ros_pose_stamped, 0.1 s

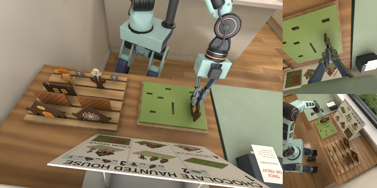R 377 430 74, 29 12 -95, -36 93 0, 7. Camera 772 340 545, -54 -21 -81, -45 89 7
pose: {position: {x: 0.3770, y: 0.4298, z: 0.0744}, orientation: {x: -0.181, y: 0.971, z: 0.031, w: 0.155}}
gripper: {position: 0.0068}

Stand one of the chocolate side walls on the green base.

pose: {position: {x: 0.3763, y: 0.4305, z: 0.0694}, orientation: {x: -0.181, y: 0.971, z: 0.032, w: 0.156}}
gripper: {position: 0.0000}
